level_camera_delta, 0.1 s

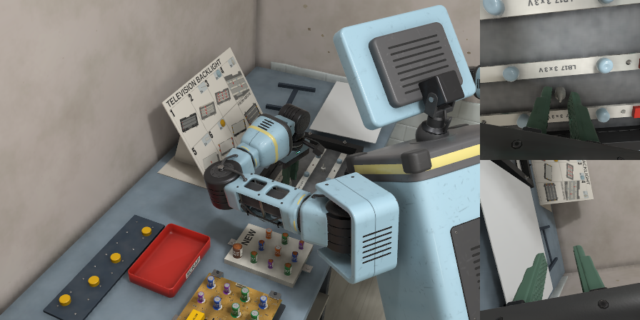R 569 861 1636, -98 16 9, -15 -99 6, 36. L 156 993 1281, 1 100 0, -70 0 -72, 23. Base. Camera 1025, 0 59 81, 100 -1 0

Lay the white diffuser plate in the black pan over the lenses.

R500500500 L493468491 B500500500
